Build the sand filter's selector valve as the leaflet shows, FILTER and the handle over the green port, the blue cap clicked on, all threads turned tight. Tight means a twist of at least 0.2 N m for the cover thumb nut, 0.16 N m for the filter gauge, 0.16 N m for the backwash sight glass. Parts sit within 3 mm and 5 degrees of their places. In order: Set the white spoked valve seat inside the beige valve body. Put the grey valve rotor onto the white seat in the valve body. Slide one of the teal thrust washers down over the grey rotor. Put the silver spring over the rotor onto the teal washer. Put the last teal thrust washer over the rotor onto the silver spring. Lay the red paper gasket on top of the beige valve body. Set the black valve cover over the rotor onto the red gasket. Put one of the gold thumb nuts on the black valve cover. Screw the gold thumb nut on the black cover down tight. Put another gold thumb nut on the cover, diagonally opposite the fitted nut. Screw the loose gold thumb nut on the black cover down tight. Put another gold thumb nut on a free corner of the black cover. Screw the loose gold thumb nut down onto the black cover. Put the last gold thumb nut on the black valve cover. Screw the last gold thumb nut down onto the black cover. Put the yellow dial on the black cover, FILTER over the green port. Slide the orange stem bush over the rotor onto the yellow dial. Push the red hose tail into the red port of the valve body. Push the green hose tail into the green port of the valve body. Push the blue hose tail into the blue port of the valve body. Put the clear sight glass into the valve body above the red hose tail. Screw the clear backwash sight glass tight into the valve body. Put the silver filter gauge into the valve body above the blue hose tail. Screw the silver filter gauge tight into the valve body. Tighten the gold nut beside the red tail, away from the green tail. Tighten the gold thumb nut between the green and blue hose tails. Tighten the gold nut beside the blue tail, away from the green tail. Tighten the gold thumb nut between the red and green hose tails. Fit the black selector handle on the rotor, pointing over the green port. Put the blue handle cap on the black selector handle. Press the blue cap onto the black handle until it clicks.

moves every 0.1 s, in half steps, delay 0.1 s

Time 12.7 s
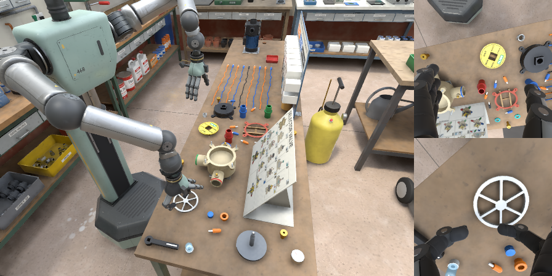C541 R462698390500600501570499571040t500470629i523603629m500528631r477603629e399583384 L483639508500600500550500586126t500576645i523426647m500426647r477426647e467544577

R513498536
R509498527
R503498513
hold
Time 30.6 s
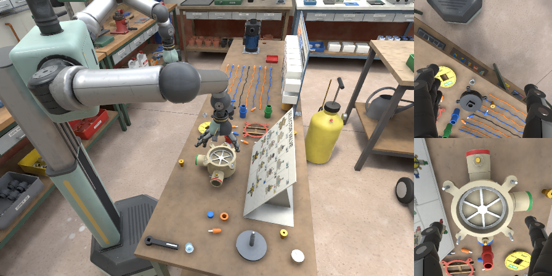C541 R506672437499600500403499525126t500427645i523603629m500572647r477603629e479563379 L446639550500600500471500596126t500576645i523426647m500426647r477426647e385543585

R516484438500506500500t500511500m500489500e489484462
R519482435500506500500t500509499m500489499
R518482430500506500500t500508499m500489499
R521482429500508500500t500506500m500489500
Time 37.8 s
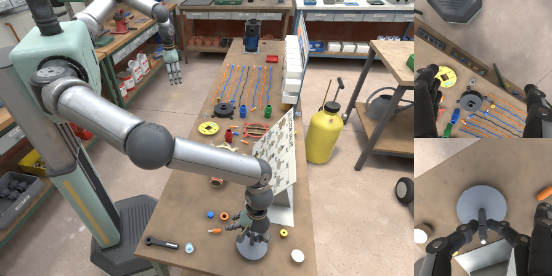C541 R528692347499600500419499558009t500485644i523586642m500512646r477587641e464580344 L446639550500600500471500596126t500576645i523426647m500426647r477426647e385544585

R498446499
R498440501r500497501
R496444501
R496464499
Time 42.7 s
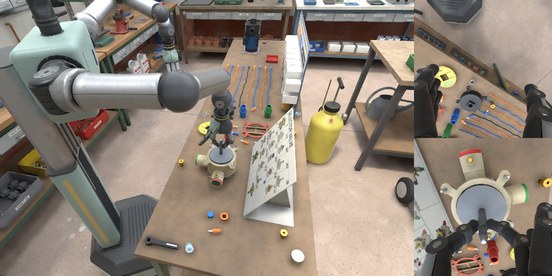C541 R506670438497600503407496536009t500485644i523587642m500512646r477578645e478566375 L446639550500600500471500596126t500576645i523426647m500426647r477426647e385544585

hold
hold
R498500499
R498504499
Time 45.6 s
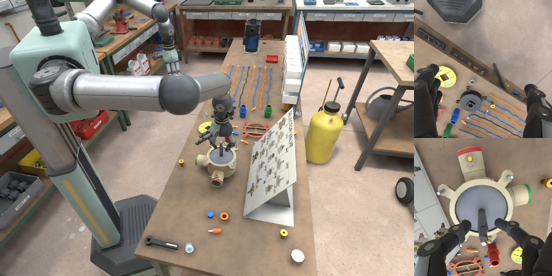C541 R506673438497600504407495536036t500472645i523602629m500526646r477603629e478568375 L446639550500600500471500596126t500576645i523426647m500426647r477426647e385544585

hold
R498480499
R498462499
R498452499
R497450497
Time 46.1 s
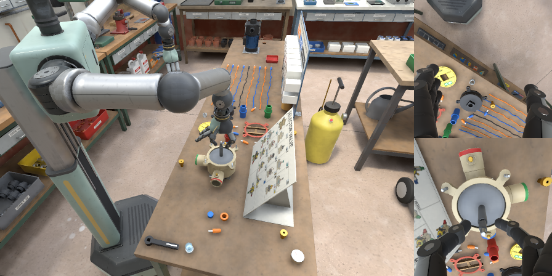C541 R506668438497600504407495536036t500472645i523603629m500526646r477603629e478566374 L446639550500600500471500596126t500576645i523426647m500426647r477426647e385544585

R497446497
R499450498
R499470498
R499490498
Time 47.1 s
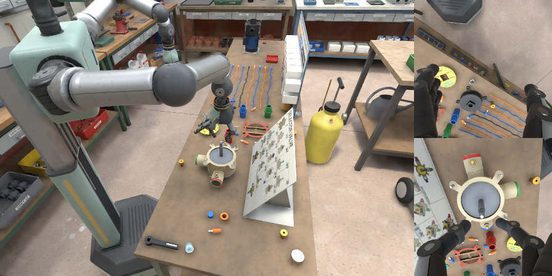C541 R506657438496600504407495536041t500470646i523603629m500529648r477603629e477560372 L446639550500600500471500596126t500576645i523426647m500426647r477426647e385544585

Rt500462499m500541498
Rt500469496
Rt500481496
Rt500490497
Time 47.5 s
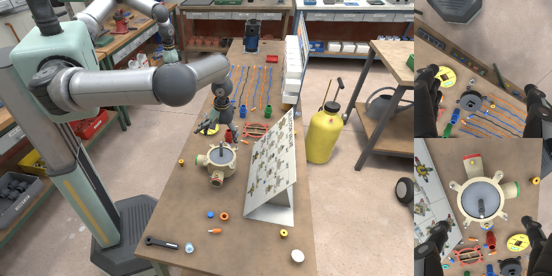C541 R506657438496600504407495536122t500431647i523603629m500571648r477603629e477560372 L446639550500600500471500596126t500576645i523426647m500426647r477426647e385544585

hold
hold
Li500495498r500495498
Li500487494r500487494
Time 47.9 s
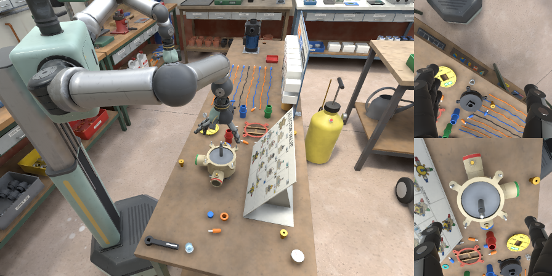C541 R506657438496600504407495536126t500426645i523603629m500573647r477603629e477560372 L446639550500600500471500596126t500576645i523426647m500426647r477426647e385544585

Li500477487r500477487
hold
Li500484489r500484489
Li500490492r500490492
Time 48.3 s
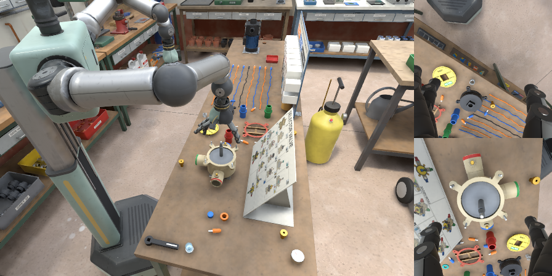C541 R506657438496600504407495536126t500425645i523603629m500573647r477603629e477560372 L446639550500600500471500596126t500576645i523405635m500426647r477405635e385544585

Li500494495r500494495
hold
B501501501
B505505505
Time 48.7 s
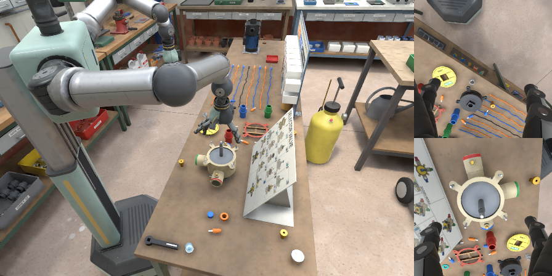C541 R506657438496600504407495536126t500425645i523603629m500573647r477603629e477560372 L446639550500600500471500596126t500576645i523398629m500426647r477398630e385544585

B512514512
B521524520
B530533527
B536540533
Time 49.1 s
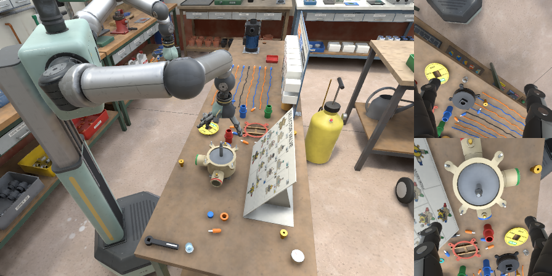C541 R510657452496600505405495532126t500425645i523603629m500573647r477603629e483560383 L445638561500600501467499594126t500575645i523397629m500426647r477397629e384544592

B539545537
B541547539
B540545539
B538544538
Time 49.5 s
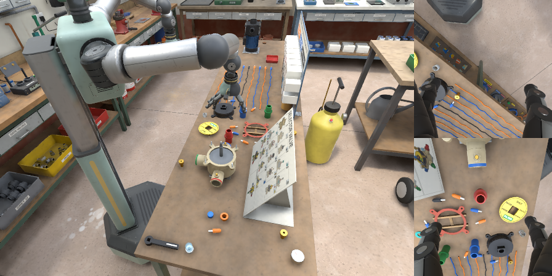C541 R519657495496600503402495522126t500425645i523603629m500573647r477603629e498560420 L442640596500600500457500590126t500576645i523397629m500426647r477397629e377544617

B534539533
B528532527
B521523520
B512513512
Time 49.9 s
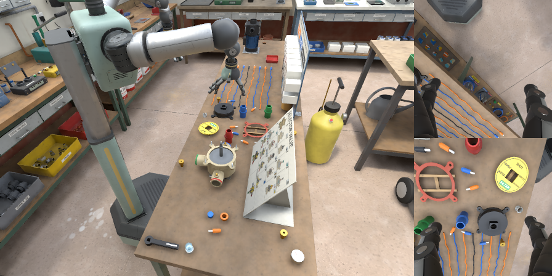C541 R521657529496600502401495512126t500425645i523603629m500573647r477603629e509560455 L436640623500600499448500586126t500576645i523397629m500426647r477397629e369544639

B506505505
B507504505
B516509511
B526517519
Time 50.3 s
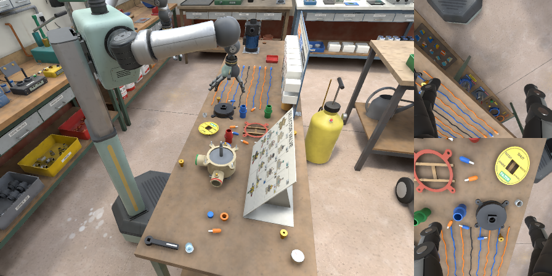C541 R522656534496600504401495510126t500425645i523603629m500573647r477603629e512560463 L434638626500600501446499584126t500576645i523397629m500426647r477397629e367544644

B535523524
B542529529
B547532533
B548532534
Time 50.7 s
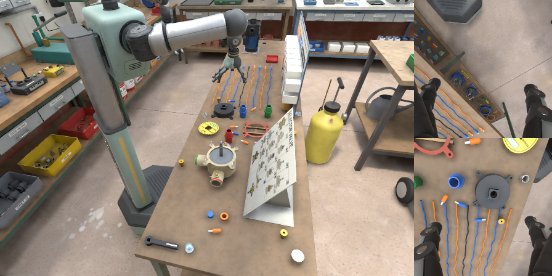C541 R527657565495600502400495502126t500425645i523603629m500573647r477603629e521560489 L432640649500600500440500580126t500576645i523397629m500426647r477397629e364544658

B548532534
B546531533
B542528530
B536524526
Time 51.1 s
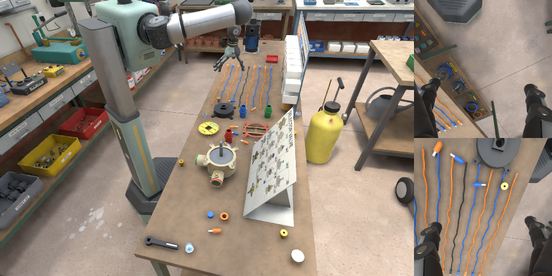C541 R529657602495600502400495492126t500425645i523603629m500573647r477603629e531560526 L426639676500600500432500574126t500576645i523397629m500426647r477397629e357544679

B529520521
B521514515
B511507509
hold
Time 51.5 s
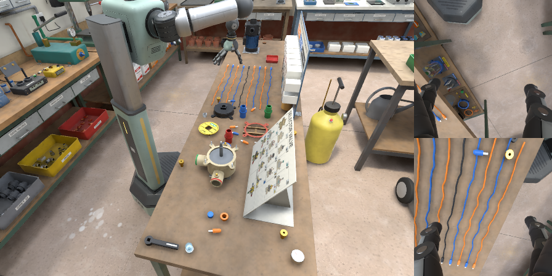C541 R528657624495600501401495487126t500425645i523603629m500573647r477603629e535560550 L422640692500600500428500569126t500576645i523397629m500426647r477397629e352544691

hold
hold
hold
hold
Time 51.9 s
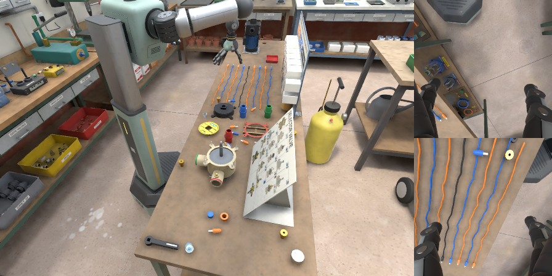C541 R528656622495600502401495486126t500425645i523603629m500573647r477603629e536560551 L421639690500600500428500569126t500576645i523397629m500426647r477397629e351544692

hold
hold
hold
hold
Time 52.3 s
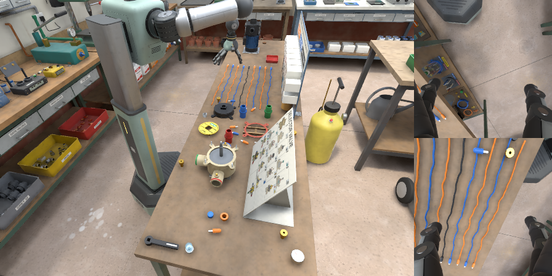C541 R528657623495600502401495486126t500425645i523603629m500573647r477603629e536560552 L422639692500600500428500569126t500576645i523397629m500426647r477397629e352544692

R505506464498520499500t500504500m500497500e503490482 Lt500497500m500504500
R511514433498542501500t500507500m500493500e512496447 Lt500493500m500507500
R516520407498556501500t500510500m500490500e517512420 Lt500490500m500510500
R517522393496564501500t500511500m500489500e513518410 Lt500489500m500510500
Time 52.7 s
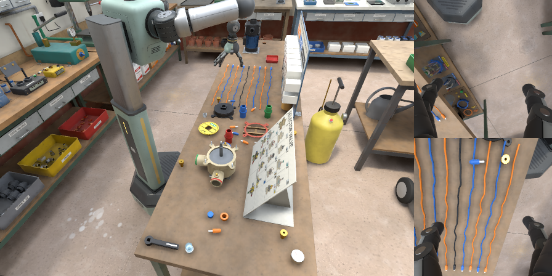C541 R530659614495600501400495507121t500430645i523603629m500568647r477603629e537559546 L421639692500600500428500569122t500571645i523397629m500431647r477397629e352544692

R518524391496566501500t500510500m500489500 Lt500490500m500511500
R517522393496568501500t500508500m500489500 Lt500492500m500511500
R518524391494568500500t500506500m500489500 Lt500494500m500511500
R517524393494566500500t500506500m500489500 Lt500494500m500511500
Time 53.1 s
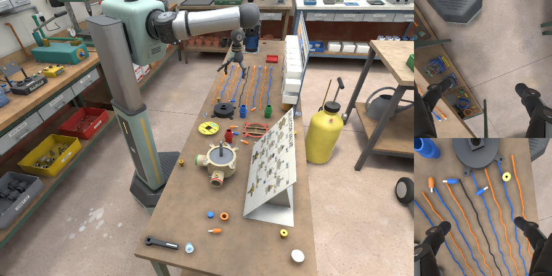C541 R535664591496600500416496554097t500440646i523603629m500555647r477603629e539564525 L422639691500600500428500569098t500560646i523397629m500444647r477397629e351544692

R518524391496568501500t500506500m500489498 Lt500494499m500511498
R518522391496568501500t500507499m500489493e477514412 Lt500493499m500511494
R518522391494568498500t500508499m500489489 Lt500492499m500511490
R517522395494566498500t500509499m500489486 Lt500492500m500511487
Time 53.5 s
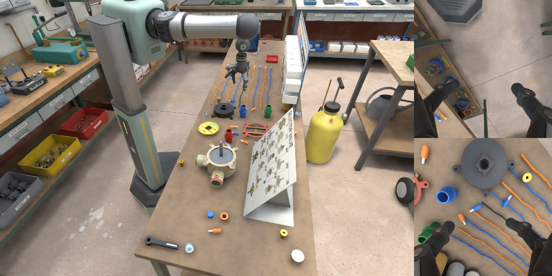C541 R539669567495600499454499589076t500447645i523603629m500541643r477603629e535569503 L422639691500600500428500569077t500553645i523397629m500458643r477397629e352544692

R517526393494568498500t500509496m500496493 Lt500491497m500504493
R519524393494568498500t500509493m500497494 Lt500491494m500504493
R519522393497566497500t500509490m500499497 Lt500490491
R519522393497568497500t500508490 Lt500491488
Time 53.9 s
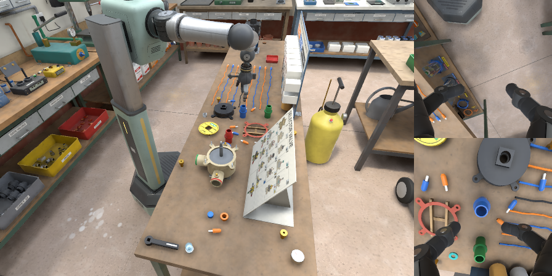C541 R544675544495600497503503600058t500457641i523603629m500533632r477603629e527572485 L422639691500600500428500569059t500543642i523397629m500467633r477397629e352544692

R523522394495568497500t500504494 Lt500495493
R530524398495568497500t500503495 Lt500497495
R542524403495566497500t500502496e469512469 Lt500498497
R552522410495566497500t500503499m500497499 Lt500498497
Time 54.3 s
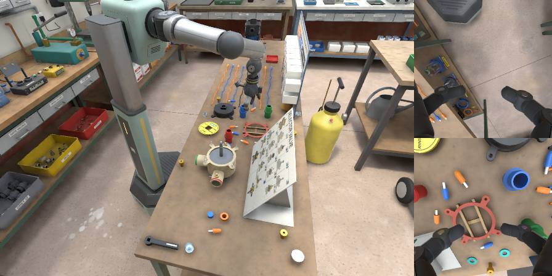C541 R550680521496600495552506585050t500464632i523603629m500532631r477603629e517575471 L422639691500600500428500569050t500535632i523397629m500468631r477397629e352544692

R566522420497568497500t500505502i500496504m500490497r500498502 Lt500498502i500501501m500507498r500501501
R577522425497568497500t500500499i500500501m500500501r500500499 Lt500501502i500500499m500500499r500500499
R586522431495568495500t500500498m500503501 Lt500499500m500501500
R587520436493568494500i500501499r500501499 Lt500500497i500499499m500497501r500499499
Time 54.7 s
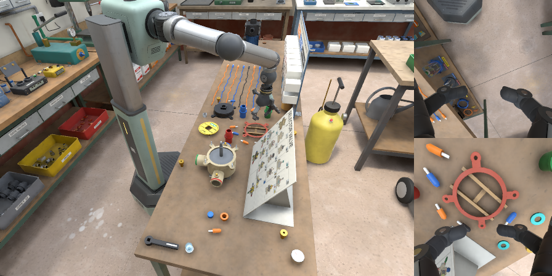C541 R565685503496600495587507548042t500467631i523602630m500528630r477601630e516576470 L422639691500600500428500569046t500534632i523399630m500471630r477399630e352544692

R587518436495568495500r500502498 Li500496497r500496497
R586518438495566495500i500502498 Lt500500498i500496496r500496496
R582520441495564495500r500503497 Li500498498r500498498
R577520443496560493500r500504496
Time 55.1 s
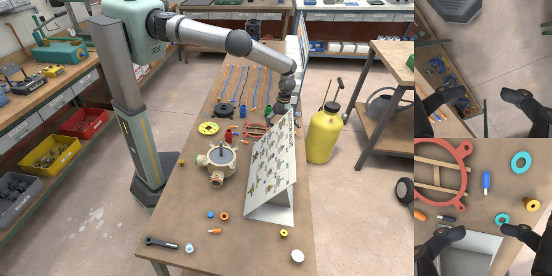C541 R585690490496600493600504499048t500467629i523601631m500532631r477600632e525577481 L422639691500600500428500569047t500534629i523398629m500469630r477398629e352544692

R564520451495548495500r500504496
R550522459497536495500
R524526477497520495500
R501528490499506498500
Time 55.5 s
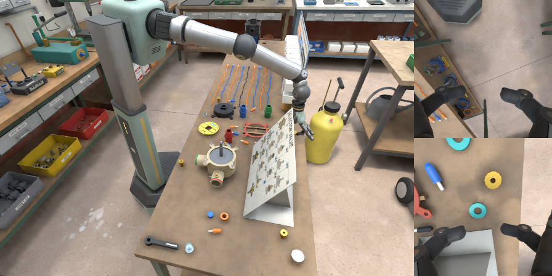C541 R597696481496600492594501467048t500467629i523601631m500532631r477600632e533587499 L422639691500600500428500569047t500534629i523397629m500469630r477397629e352544692

R492518498
hold
hold
hold
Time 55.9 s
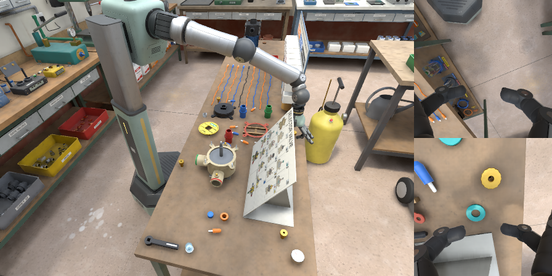C541 R597699480496600492594500466048t500467629i523601631m500532631r477600632e533591501 L422639691500600500428500569047t500534629i523397629m500469630r477397629e352544692

hold
hold
L496500501
R496496501 L493500502
hold
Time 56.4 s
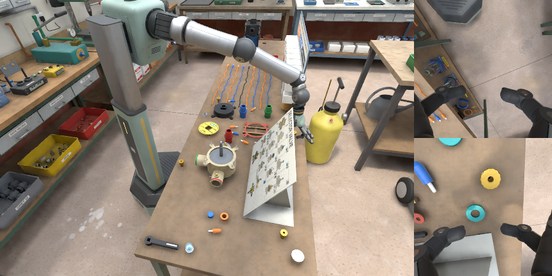C541 R597699480497600492594500466048t500467629i523601631m500532631r477600632e532591501 L422639691500600500428500569047t500534629i523397629m500469630r477397629e352544692

hold
R496496501 L498500501
hold
R494502500
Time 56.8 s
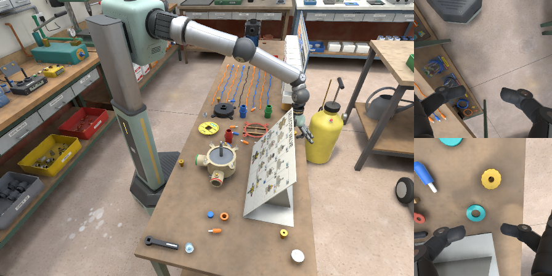C541 R597699480497600492594500466048t500467629i523601631m500532631r477600632e532591501 L421639692500600500428500569047t500534629i523397629m500469630r477397629e351544692

R483522504
R472540505
R479542503
R489536501
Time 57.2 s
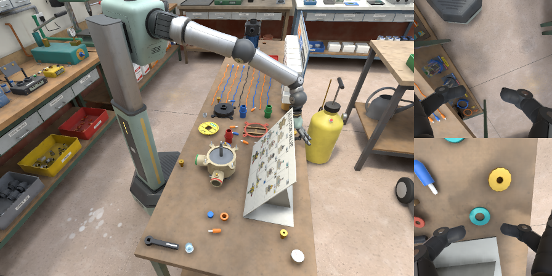C541 R594704481497600492594500466048t500467629i523601631m500532631r477600632e532592499 L422639692500600500428500569047t500534629i523397629m500469630r477397629e351544692

R497522503
R498510501
R498506499
R496506499
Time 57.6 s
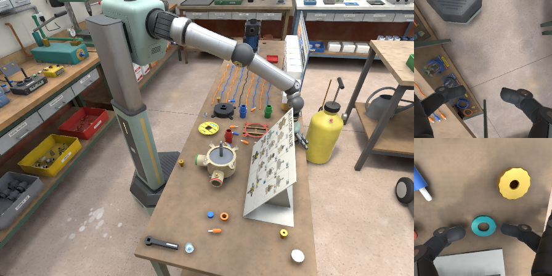C541 R593710481497600492594500466048t500467629i523601631m500532631r477600632e531597502 L422639692500600500428500569047t500534629i523397629m500469630r477397629e351544692

R496502499
hold
Ri500502498r500503497
Rt500503500m500496500
R498498501t500506500m500493500
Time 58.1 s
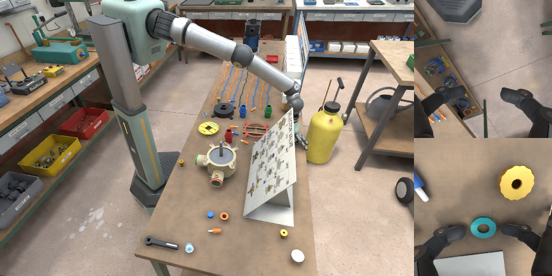C541 R593711481497600492594500466048t500467629i523601631m500532630r477600632e531598503 L421639692500600500428500569047t500534629i523397629m500469630r477397629e351544692

Rt500510500i500502498m500490500r500503497
Rt500502499i500501499m500496499r500503498
Rt500503499i500499501m500495499r500499500
Rt500502499i500496503m500495498r500497503
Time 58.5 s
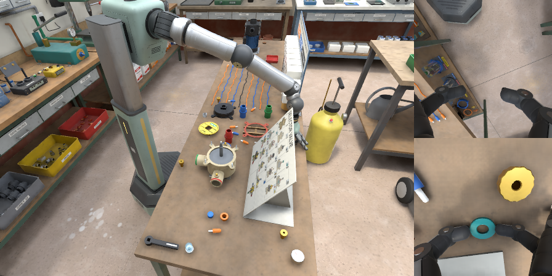C541 R593711481497600492594500466034t500473629i523600632m500524630r477600631e531598503 L422639692500600500428500569047t500534629i523397629m500469630r477397629e351544692

Ri500494504r500494505
Rt500503499i500494505r500494505
Rt500503499i500494505m500497499r500494505
Rt500504499i500494505
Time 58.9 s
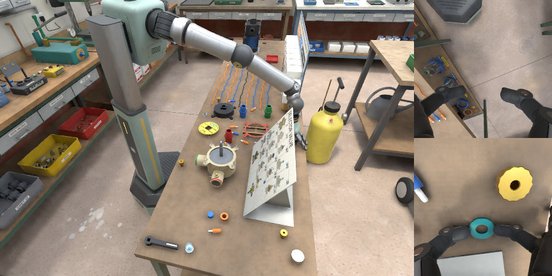C541 R594711481497600491594500466030t500474628i523598633m500522629r477596635e531598503 L421639692500600500428500569047t500534629i523397629m500469630r477397629e351544692

Rm500496499
hold
Ri500495504
Rm500495499r500497502
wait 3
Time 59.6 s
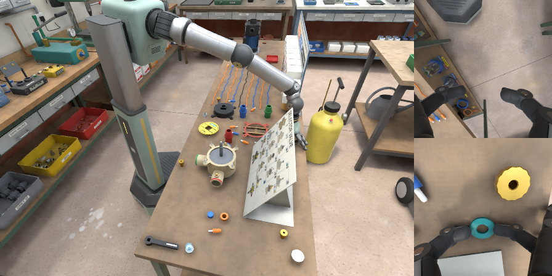C541 R594711481498600491594499466029t500475629i523596635m500521630r477594637e531598502 L421639692500600500428500569047t500534629i523397629m500469630r477397629e351544692

Rr500496503
R491496502
R491488502
R494482500t500504499m500495498r500498501
R496478501
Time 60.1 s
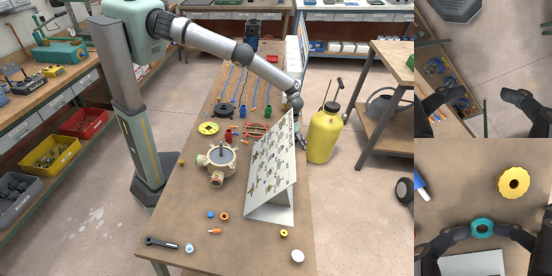C541 R593710481497600491594500466029t500475629i523594637m500521630r477591639e531596501 L422639692500600500428500569047t500534629i523397629m500469630r477397629e351544692

R502470499
R509456496r500498501
R516446494r500496503
R518446494
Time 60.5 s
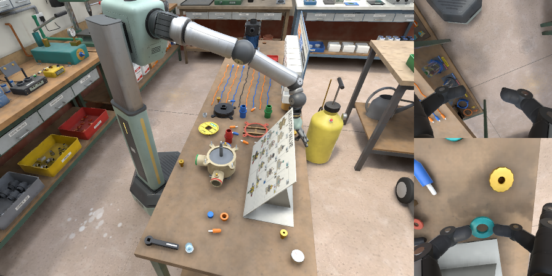C541 R595702481497600492594500466028t500475629i523592638m500521630r477590639e532592500 L422639692500600500428500569047t500534629i523397629m500469630r477397629e351544692

R511462497
R502480499m500494498r500501499
hold
hold
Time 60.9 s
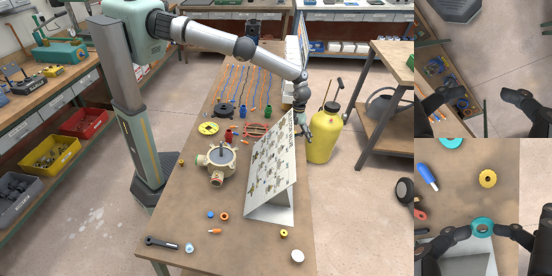C541 R598696480497600492594500466028t500475629i523592638m500521630r477587641e533590501 L422639692500600500428500569047t500534629i523397629m500469630r477397629e351544692

Rr500499500
R496498501
R493496504500498500500m500495498r500497502
R481492516500488500500r500497502
R469484533502474501500
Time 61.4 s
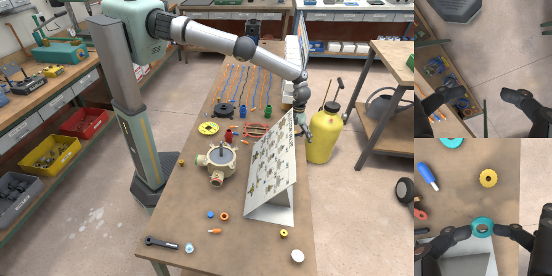C541 R597696480496600492594501466028t500475629i523592638m500521630r477587641e533589501 L422639692500600500428500569047t500534629i523397629m500469630r477397629e351544692

R454476548504462501500i500501499r500499500
R446474556504456501500r500501499
R443472562504452501500r500501499
R442472565503450503500
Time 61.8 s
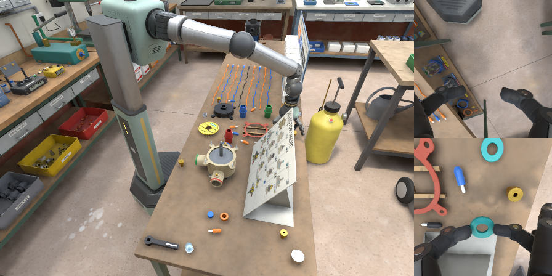C541 R589692489498600492600502491028t500475629i523591639m500521630r477585642e528580486 L421639692500600500428500569047t500534629i523397629m500469630r477397629e351544692

R442474564503450503500
R442474564503450503500
R441474561503450503500
R440472563504450501500
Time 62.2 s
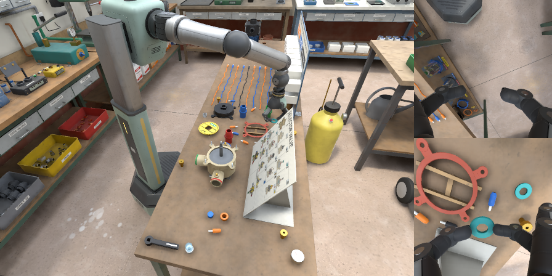C541 R577687503499600494596503529028t500475629i523589640m500521630r477585641e522576477 L422639692500600500428500569047t500534629i523397629m500469630r477397629e352544692

R440472563504450501500
R441472561504450501500
R445474562504450501500
R444472564502450501500
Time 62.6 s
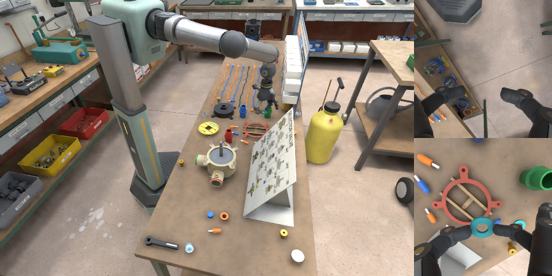C541 R565681517500600496578502563028t500475629i523589640m500521630r477585641e519575473 L421639692500600500428500569047t500534629i523397629m500469630r477397629e352544692

R453470568502450501500
R462470573502450501500
R478468577502450501500
R492468579502450501500e536494544
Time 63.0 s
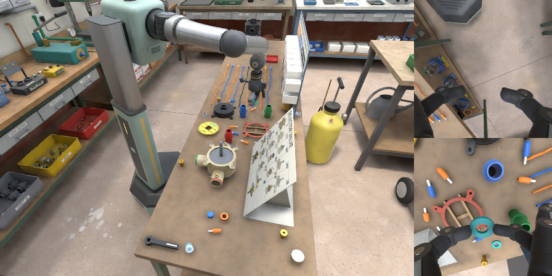C541 R555676531501600498549501587028t500475629i523589640m500521630r477585641e520575475 L421639692500600500428500569047t500534629i523397629m500469630r477397629e352544692

R507466578502450499500e537488555 Le504496499
R517466577502450499500
R524466574502450499500
R527470573501450498500
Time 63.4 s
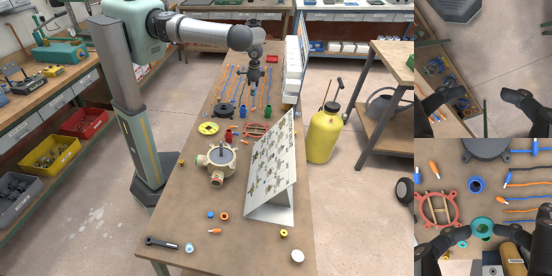C541 R556669549501600500513500599028t500475629i523589640m500521630r477585641e528573485 L421640692500600500428500569047t500534629i523397629m500469630r477397629e352544692

R528470573501450498500
R528468575501450498500
R528468575501450496500e525472571
R528470573501452496500e521466570
